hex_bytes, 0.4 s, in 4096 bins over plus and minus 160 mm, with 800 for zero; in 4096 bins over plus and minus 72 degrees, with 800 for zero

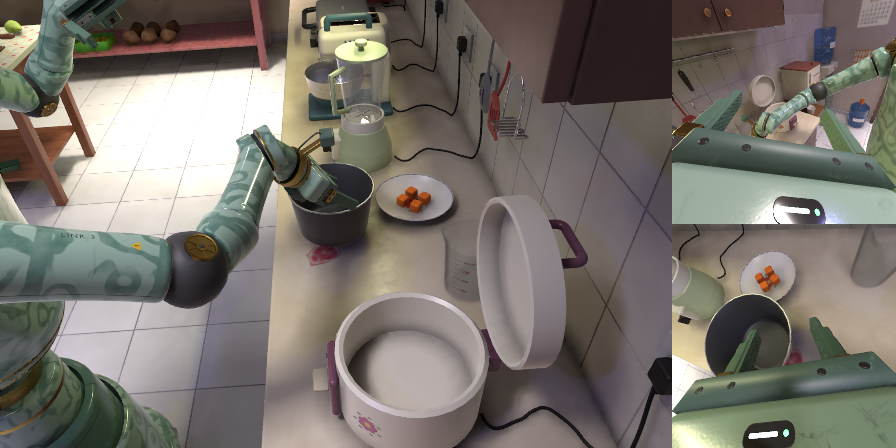R -23 602 815, 59 70 40, 49 8 -87, 69. L -348 257 831, 67 7 -74, -71 35 -61, 110. Camera 1498, -3 64 77, 100 5 0

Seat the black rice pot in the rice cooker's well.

741824A137FA7FD803959800800801800800800000
